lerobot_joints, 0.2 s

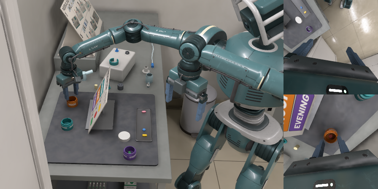R joints 91 70 -109 53 -79 76 -112, 443 -627 943, 0 -1 -100, 100 6 0, 42. L joints 122 7 -93 79 -59 97 -107, 415 -31 1227, 0 0 -100, 0 100 0, 110. Torso joints 448. Base. Camera 1088 428 1880, -58 -55 -61, -71 70 4
{"right_j1.pos": 91.1, "right_j2.pos": 70.4, "right_j3.pos": -108.6, "right_j4.pos": 53.4, "right_j5.pos": -79.4, "right_j6.pos": 76.1, "right_j7.pos": -112.0, "right_grip.pos": 39, "left_j1.pos": 121.9, "left_j2.pos": 7.2, "left_j3.pos": -92.5, "left_j4.pos": 79.2, "left_j5.pos": -59.1, "left_j6.pos": 97.3, "left_j7.pos": -106.7, "left_grip.pos": 100, "t1.pos": 448.2, "forward.pos": 0.0, "left.pos": 0.0, "turn_left.pos": 0.0}

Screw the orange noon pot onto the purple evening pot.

{"right_j1.pos": 90.6, "right_j2.pos": 70.3, "right_j3.pos": -108.7, "right_j4.pos": 53.5, "right_j5.pos": -79.3, "right_j6.pos": 75.6, "right_j7.pos": -111.8, "right_grip.pos": 57, "left_j1.pos": 121.9, "left_j2.pos": 7.2, "left_j3.pos": -92.5, "left_j4.pos": 79.2, "left_j5.pos": -59.1, "left_j6.pos": 97.3, "left_j7.pos": -106.7, "left_grip.pos": 100, "t1.pos": 448.2, "forward.pos": 0.1, "left.pos": 0.3, "turn_left.pos": 0.0}
